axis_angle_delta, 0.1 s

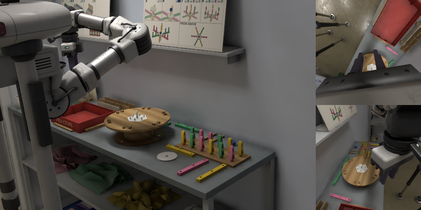R 523 290 283, 1 0 -100, 76 65 1, 30. Base. Camera -351 -1126 642, 65 70 -31, 71 -70 -7

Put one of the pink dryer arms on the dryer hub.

position: 4.0 -0.3 -2.9; rotation: 0.03 -0.04 -1.00 22.0
base: 0.0 0.0 0.0
